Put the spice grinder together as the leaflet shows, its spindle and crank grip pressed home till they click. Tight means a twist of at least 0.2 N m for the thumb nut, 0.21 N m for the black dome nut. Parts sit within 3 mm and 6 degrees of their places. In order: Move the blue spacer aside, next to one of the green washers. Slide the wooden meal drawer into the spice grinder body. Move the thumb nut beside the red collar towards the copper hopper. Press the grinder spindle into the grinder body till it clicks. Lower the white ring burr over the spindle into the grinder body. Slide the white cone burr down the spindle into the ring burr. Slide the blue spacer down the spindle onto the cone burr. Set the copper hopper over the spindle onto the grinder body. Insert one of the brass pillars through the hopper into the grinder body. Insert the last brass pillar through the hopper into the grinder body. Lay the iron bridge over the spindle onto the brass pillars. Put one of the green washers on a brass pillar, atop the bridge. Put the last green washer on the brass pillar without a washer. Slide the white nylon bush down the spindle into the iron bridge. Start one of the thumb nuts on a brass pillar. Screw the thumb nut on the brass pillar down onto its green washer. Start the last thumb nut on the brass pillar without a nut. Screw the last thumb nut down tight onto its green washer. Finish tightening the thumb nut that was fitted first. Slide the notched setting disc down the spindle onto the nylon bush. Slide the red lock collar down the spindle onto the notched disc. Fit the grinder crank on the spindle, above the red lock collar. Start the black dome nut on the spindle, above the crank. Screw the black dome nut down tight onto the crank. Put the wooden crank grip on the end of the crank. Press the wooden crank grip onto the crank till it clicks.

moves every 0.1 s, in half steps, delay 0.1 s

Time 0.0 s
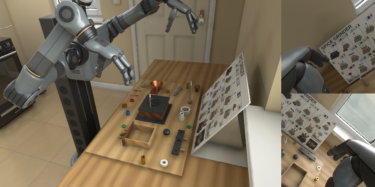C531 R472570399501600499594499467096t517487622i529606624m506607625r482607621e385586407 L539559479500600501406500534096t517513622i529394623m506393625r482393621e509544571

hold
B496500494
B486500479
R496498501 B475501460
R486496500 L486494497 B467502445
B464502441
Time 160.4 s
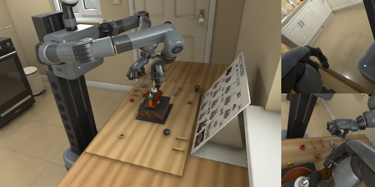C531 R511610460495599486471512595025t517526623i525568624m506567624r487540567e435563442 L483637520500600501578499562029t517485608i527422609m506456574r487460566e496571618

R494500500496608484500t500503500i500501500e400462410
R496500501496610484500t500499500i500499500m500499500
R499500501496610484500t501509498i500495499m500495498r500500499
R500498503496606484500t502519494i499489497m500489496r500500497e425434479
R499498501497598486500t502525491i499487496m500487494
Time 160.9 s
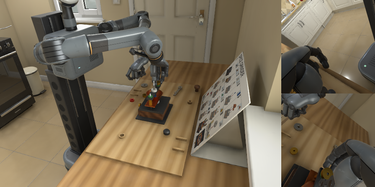C531 R510610460494599486564514575020t517528623i525566624m506565624r487540566e412551427 L483637519500600501578499562029t517485608i527422609m506456574r487460566e496571618

R499498501497588486500t502522493i499489497m500489496r500500497e463432514
R500498503496584487500t503520494r500500497
R500498503494584489500t503518494i499490497m500490496r500500497
R501498501494586489500t503516495i499491497m500490496r500500497
R503498503493592487500t503513496i499492498m500492497r500500497e526468539
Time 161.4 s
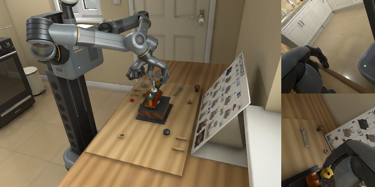C531 R510611461494599488600506504018t516530622i525565624m506565625r487540561e408537432 L483637519500600501578499562029t517485608i527422609m506456574r487460566e496571618

R503498503491602486500t503511497i499493498
R504498501491610486500t503510497i499494498m500493497r500501498e561478563
R504496501490612485500t503509498
R506496500490612485500r500501499e574496582
R506496500490612485500t502512497i499493498m500492497r500501499
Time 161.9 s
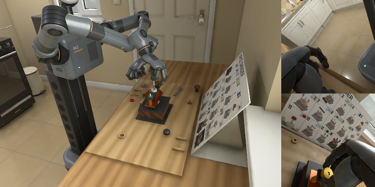C531 R511611461495599489560494420018t517530623i525565624m506565625r487541558e424533449 L483637519500600501578499562029t517485608i527422609m506456574r487460566e496571618

R503496500491584489500t503514496r500501499
R501496501496538496500t503515496m500492497r500501499
R501496501497510500500
hold
Rt503512497m500492497
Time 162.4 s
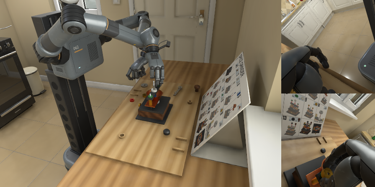C531 R511611461495599488515489402018t517530623i525565624m506565625r486542556e431536457 L483637519500600501578499562029t517485608i527422609m506456574r487460566e496571618

R501496501500494500500t501506499i500497500m500496499
R501496501500488500500t500499500i500500499m500500499
R500498500501460504500i500501500m500501500e474484478
R500498500504420510500t500498500i500501500m500501500
R497500500506396514500t500498500i500502500m500502500
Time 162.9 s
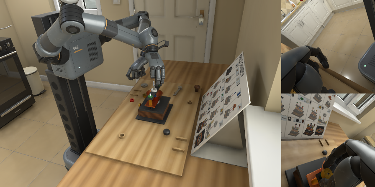C531 R512610461495599487537490407022t517528623i525566624m506567625r486542556e425533451 L483637519500600501578499562029t517485608i527422609m506456574r487460566e496571618

R493500499506390514500e426500424
R493502499509388514500
R496502499509388514500m500501500r500500501e436518437
R499500499507396513500m500502499r500499503
R499500499507408510500r500499504
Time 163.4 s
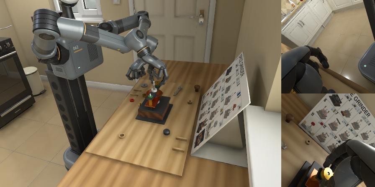C531 R510610461494599487598503483025t517526623i525568624m506569625r487542557e409536434 L483637519500600501578499562029t517485608i527422609m506456574r487460566e496571618

R499500499507416510500t500499500i500501500m500501500
R500498497506416511500r500499504e503560466
R500500497506416511500t500498501i500501501r500499505
R500502494507412513500r500499505
R501500499507404513500i500501500
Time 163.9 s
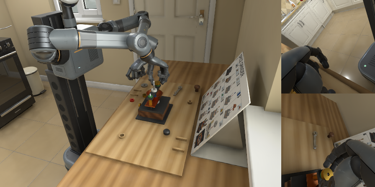C531 R510610460495599486580512558028t516524623i526569625m506570625r487540564e411550426 L483637519500600501578499562029t517485608i527422609m506456574r487460566e496571618

R500500500507396516500r500500502
R500500500507390516500
R501500501507388516500e597540570
R501500501506388517500
R500498503504402516500
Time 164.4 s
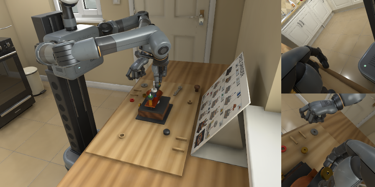C531 R511610460496599487494512599029t516524624i526570624m506570625r487540567e433563440 L483637519500600501578499562029t517485608i527422609m506456574r487460566e496571618

R499500504503444511500
hold
R496500499499498501500
hold
hold
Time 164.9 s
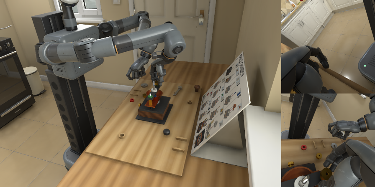C531 R511610460495599488460509591029t516524624i526570624m506570625r487540567e440565448 L483637519500600501578499562029t517485608i527422609m506456574r487460566e496571618

R500500500497508500500t500505500i500497501m500496500
R500500500497520497500t500506500m500495500
R497500497496556493500i500495500m500495500e451482438
R497502497496592487500t501503499i500498499m500499499
R496500499496608484500t501507498i500497499m500498499r500500498e402464412
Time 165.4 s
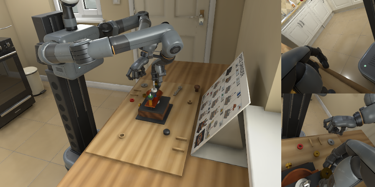C531 R511610460495599486479512597022t516528624i525567625m506566625r487540567e435563442 L483637520500600501578499562029t517485608i527422609m506456574r487460566e496571618

R496500501496612484500t501509497i500496499m500496498r500500497
R499500501496610484500t501510497i500495499m500494498
R500498503496606484500t502512496i499493498m500492497r500500497e425434479
R499498501496598484500r500500497
R499498501496588487500t502514496i499492498m500492497r500500497e463430514
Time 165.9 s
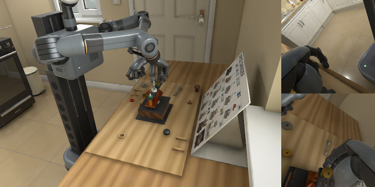C531 R510611460494599487578513562019t516530623i525566624m506566624r487540563e409547427 L483637519500600501578499562029t517485608i527422609m506456574r487460566e496571618

R501498501496584487500r500500497
R501498501494584489500t502514496
R501498501494584489500r500501497
R501498501493592487500
R504498501493602484500t501513497
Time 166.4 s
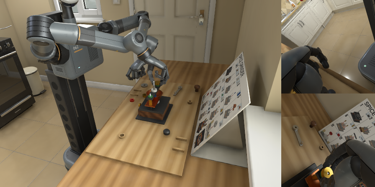C531 R510611461494599488599505488018t517531623i525566624m506565624r487541558e410536434 L483637519500600501578499562029t517485608i527422609m506456574r487460566e496571618

R504498501493610484500t501512497r500501499
R504498499493612484500i500493498
R504498499491612486500t502512497i500494498m500494497r500501499e575500577
R504498499491612486500t502511497i500495499m500494498
R503498500493584490500i500496499m500495498
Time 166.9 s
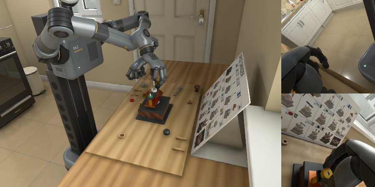C531 R511611461495599488542491410019t516530623i525565624m506565624r486542557e428536451 L483637519500600501578499562029t517485608i527422609m506456574r487460566e496571618

R501500499496538496500t503511497
Rt503510498
hold
R501500499t502509498m500495498
R501500499501496501500t501505499i500498500m500498499
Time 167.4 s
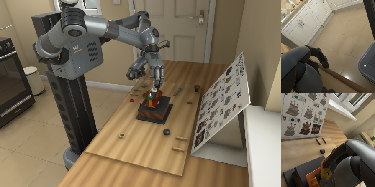C531 R511610461495599487516488402019t516529623i525565624m506565624r486542556e431538454 L483637519500600501578499562029t517485608i527422609m506456574r487460566e496571618

R501500499501488501500t499500500i500501500m500501500e491492497
R501500499503458506500t500499500m500501500
R499502499506418511500t500499500i500502500m500502500
R496502499507394516500t500498500i500503500m500502500e427488426
R493502499509386517500m500502500
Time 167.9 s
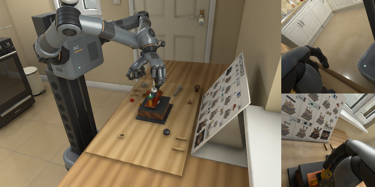C531 R511610461495599487555491417023t516527624i525567624m506567624r486542556e421535445 L483637520500600501578499562029t517485608i527422609m506456574r487460566e496571618

R494502500510386515500t500499499e426510430
R497502500509388514500r500500501
R497500500507396513500t501499500r500499505
R499498499509406511500t501499501i500501500
R500498497509412511500t501499501r500499505
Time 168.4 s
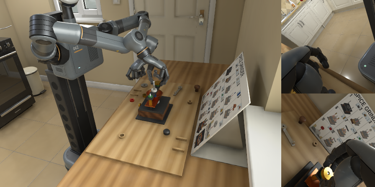C531 R510611461494599486600506501027t516525623i526569624m506569625r487542559e408540430 L483637519500600501578499562029t517485608i527422609m506456574r487460566e496571618

R501498499507412510500r500499504e504556470
R500498500507412510500r500499504e520588466
R500500497507410513500r500499503e538608476
R501502496509400514500r500500502
R501500499509404514500
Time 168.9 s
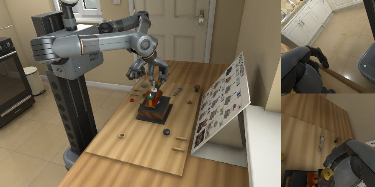C531 R510610460495599486566514574028t517524624i526570624m506569625r487540565e415560425 L483637519500600501578499562029t517485608i527422609m506456574r487460566e496571618

R500498503506442508500r500500501
R499500504503480503500
R497498500
hold
hold
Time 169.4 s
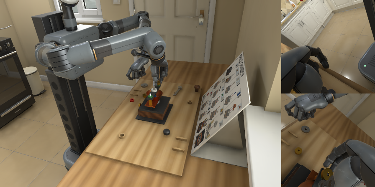C531 R510610460495599487535514593028t517524624i526570624m506569625r487540567e420564428 L483637519500600501578499562029t517485608i527422609m506456574r487460566e496571618

R501500501499508499500t500502500m500499500
R501498501497520497500t500505500i500496500m500495500
R500498500494554492500
R499500501494588486500i500496500
R497500503496598484500t501505499i500499500m500498499
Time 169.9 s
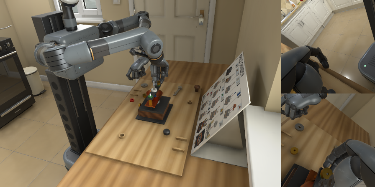C531 R511610460495599485560515579022t516527624i525567625m506566625r487540567e413560424 L483637519500600501578499562029t517485608i527422609m506456574r487460566e496571618

R497500503497594486500t502513496i500495498m500495497r500500497e458456492
R500500503496594487500t502516495i500494498m500492497
R501500504496594487500t501512496m500493497r500500497
R501498504494596486500t501513496i499493498m500492497r500500497
R503498503493600484500r500500497
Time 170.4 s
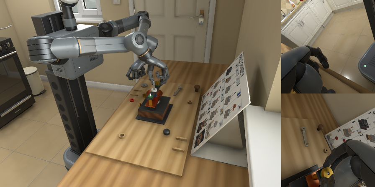C531 R510611461494599487600506503019t516531623i525566624m506566624r487540563e409552425 L483637519500600501578499562029t517485608i527422609m506456574r487460566e496571618

R503498503494586486500m500491497r500500497
R501496501497546492500r500500497e524490518
R503496500
R501498499499502499500t503513497r500501498
hold
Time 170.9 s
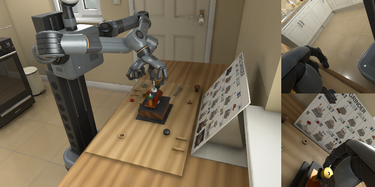C531 R511611461496599487590498456018t516530623i525565624m506566625r487540559e414550428 L483637519500600501578499562029t517485608i527422609m506456574r487460566e496571618

hold
R501496501t501507498i500497499m500496498
Rt500501500i500499500m500499500
Rt500499500i500501500m500501500
R500500500t500499500i500502500m500502500
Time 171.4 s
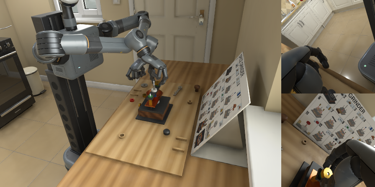C531 R511610461496599487590498456020t516529623i525566624m506566625r487541558e414550428 L483637519500600501578499562029t517485608i527422609m506456574r487460566e496571618

R500500500t500499500i500503500m500502500
Rt500498500i500503500m500503500
R500498500t501492500i501507501m500507500r500499503
R499494501t501492500r500499506
R497476503500498500500
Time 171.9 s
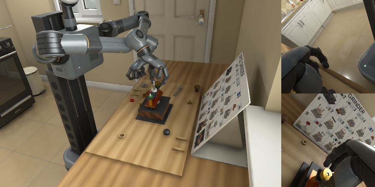C531 R511610461496599487590498456035t516522624i526573625m506573625r487540561e414550428 L483637519500600501578499562029t517485608i527422609m506456574r487460566e496571618

R494458506501494501500i500501500r500500505
R483454523504476501500
R469466543507458501500r500500502
R459492553508448500500r500500501e455500478
R457520555511444500500r500500501e459510476
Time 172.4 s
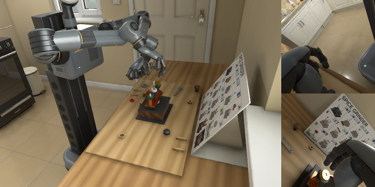C531 R505601469499599490598499481038t516519624i526574625m506575625r487540566e407548425 L483637519500600501578499562029t517485608i527422609m506456574r487460566e496571618

R457538558513440501500e464522476
R458548557513442501500e473528479
R464566548510450501500e483532480
R471584538508462500500
R483598523506478500500
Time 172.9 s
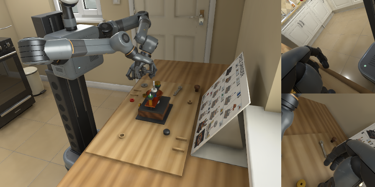C531 R495616483501600498596499528038t516519624i526574625m506575625r487540567e401555420 L483637519500600501578499562029t517485608i527422609m506456574r487460566e496571618

R492600509
R499582501501498501500
R497560500
R499532501
hold
